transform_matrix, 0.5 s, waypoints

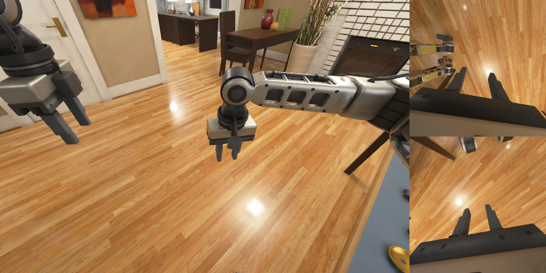R 401 -130 99, 0 0 -100, 2 100 0, 34. L 422 203 232, 0 0 -100, 100 -4 0, 50. Base. Camera 123 -15 442, 73 -13 -67, -18 -98 0
right matrix: -1.000 0.024 0.003 0.401 0.024 1.000 -0.001 -0.130 -0.003 -0.001 -1.000 0.099; gripper: 0.034
left matrix: 0.037 0.999 0.003 0.422 0.999 -0.037 -0.002 0.203 -0.002 0.003 -1.000 0.232; gripper: 0.050
base: 0.000 0.000 0.000

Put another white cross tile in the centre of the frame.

right matrix: -1.000 0.024 0.004 0.401 0.024 1.000 0.000 -0.132 -0.004 0.000 -1.000 0.099
left matrix: 0.037 0.999 0.004 0.422 0.999 -0.037 -0.002 0.202 -0.001 0.004 -1.000 0.232
base: -0.059 0.006 -0.190
